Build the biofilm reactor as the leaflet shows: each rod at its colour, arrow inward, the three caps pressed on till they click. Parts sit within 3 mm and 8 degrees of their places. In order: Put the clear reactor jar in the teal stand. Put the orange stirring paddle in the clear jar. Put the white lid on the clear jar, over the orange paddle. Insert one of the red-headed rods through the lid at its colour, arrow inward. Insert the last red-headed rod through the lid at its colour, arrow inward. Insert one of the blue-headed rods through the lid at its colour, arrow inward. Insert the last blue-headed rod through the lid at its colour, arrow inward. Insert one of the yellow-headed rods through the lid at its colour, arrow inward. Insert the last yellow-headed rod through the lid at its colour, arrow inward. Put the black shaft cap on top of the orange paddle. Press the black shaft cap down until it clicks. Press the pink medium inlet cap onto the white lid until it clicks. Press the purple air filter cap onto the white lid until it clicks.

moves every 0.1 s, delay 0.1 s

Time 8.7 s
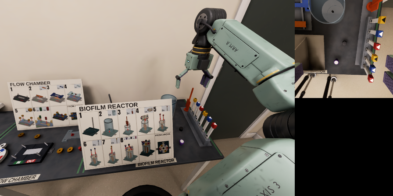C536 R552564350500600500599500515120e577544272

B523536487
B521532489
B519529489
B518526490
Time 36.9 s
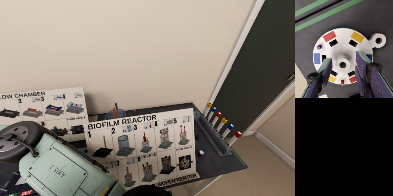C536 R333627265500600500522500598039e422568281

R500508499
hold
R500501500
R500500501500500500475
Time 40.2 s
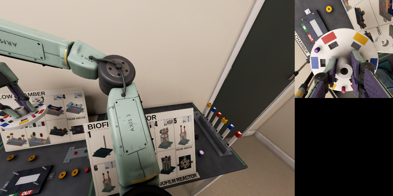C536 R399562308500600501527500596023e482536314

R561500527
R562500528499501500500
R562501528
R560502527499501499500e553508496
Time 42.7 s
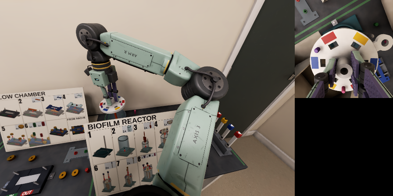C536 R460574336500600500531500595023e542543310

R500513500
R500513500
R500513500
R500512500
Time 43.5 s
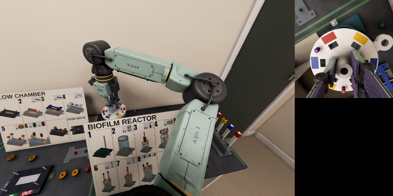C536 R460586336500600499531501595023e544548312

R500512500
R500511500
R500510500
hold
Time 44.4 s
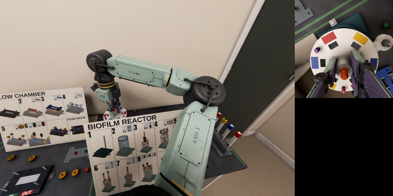C536 R460592336500600499531501595023e545551313

hold
hold
R500500500
R500494501500501500500
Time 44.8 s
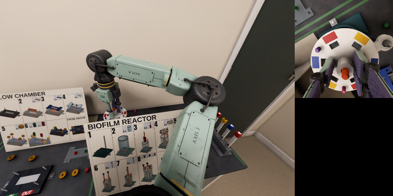C536 R460592336500600500530501595032e545551313

R500487501
R500477500500502500500
R501471500499502500500
R506472501500503500500
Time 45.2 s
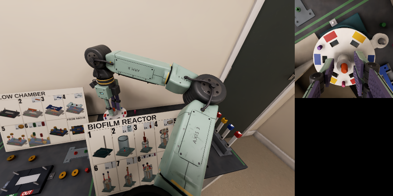C536 R460587336500600499532501595033e544548312

R515479502500504500500
R530487505500507500500
R543492509500510500493
R555497511500512500500
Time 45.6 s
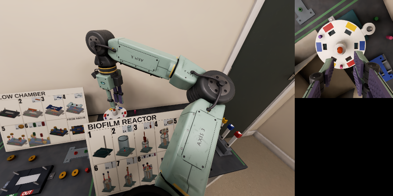C536 R467577337499600499538501592033e548545308

R561501512500513500500
R562505512500513499500
R564506512500513499500
R563506511500513499500
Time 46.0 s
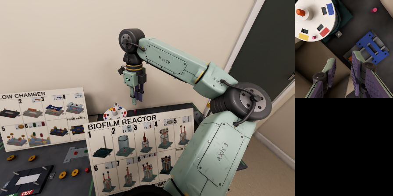C536 R491577342499600500555501584026e563549297

R563507510500513499500e524499464
R564507505500513499500e522496461
R563506500500513499500e520503465
R562507495500513500500e519508467
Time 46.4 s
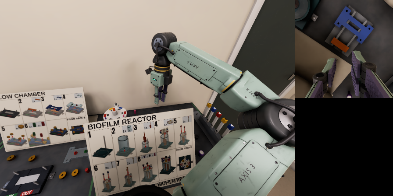C536 R519580346499600500570501571026e574550282

R563507490500514500500e518506462
R561506484500513499500e513495455
R559506478500513499500e511495453
R558507473500513499500
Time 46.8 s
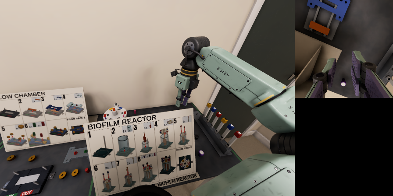C536 R546583342499600500583501556026e582552265

R556507470500513499500
R555507467500513499500
R554506467500513499500e499495455
R553506467500513500500e496492458
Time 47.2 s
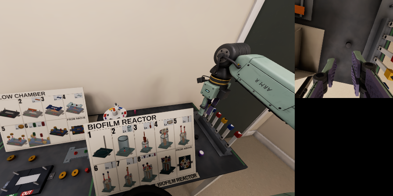C536 R570586330500600500592500539026e587555246

R553505468500512500500
R548505471500511500500
R539505476499509499500
R527503484499507499500
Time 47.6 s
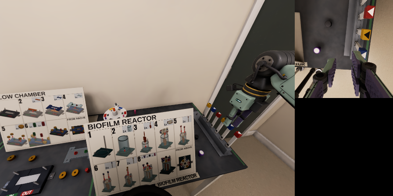C536 R592588316499600501598501522026e586555230

R516502491500504499500
R508501496
hold
hold
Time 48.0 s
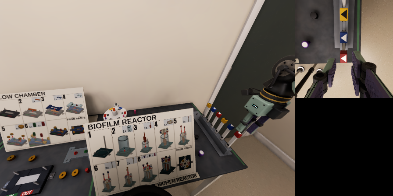C536 R601589311500600500599500515026e585556226

R499500500
R499501500
R500504500
R500509501
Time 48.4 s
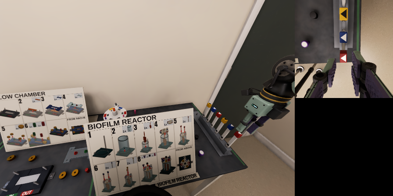C536 R601589311500600500599500515026e585556226

R499515501
R499519501
R500516500
R500510500
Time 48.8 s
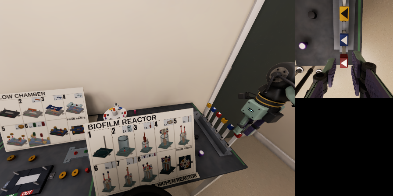C536 R601595312500600500599500515026e586558226

R500504500
hold
hold
R500500500500500500474
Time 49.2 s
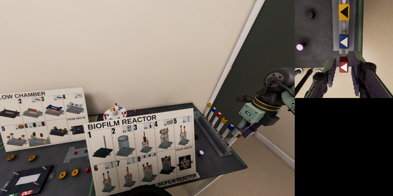C536 R601598312500600500599500515026e587560225

hold
hold
hold
hold
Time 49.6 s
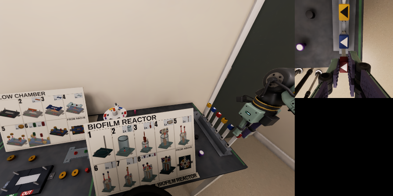C536 R601598312500600500599500515014e587560225

hold
hold
hold
R500493500
R500485500
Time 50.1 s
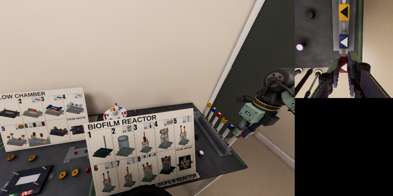C536 R601598312500600500599500515013e587560225

R500474500
R499467500
R496468503499498500500
R490474508499494500500
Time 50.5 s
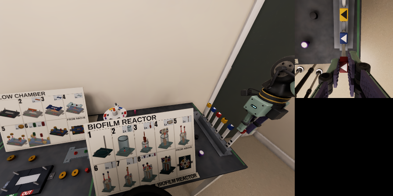C536 R601588312500600500599500515013e585555227

R480478516500486500500
R469478524500479500500
R458479532500473500500e501496535
R451481537500468501500e500498543
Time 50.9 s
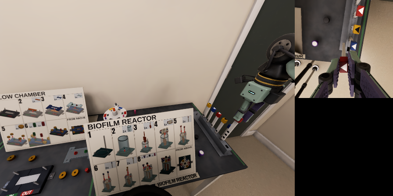C536 R592577318500600500594500534013e584550235

R447483539500466501500e497496546
R446484537500465500500
R442484533500463500500
R441486526500463501500
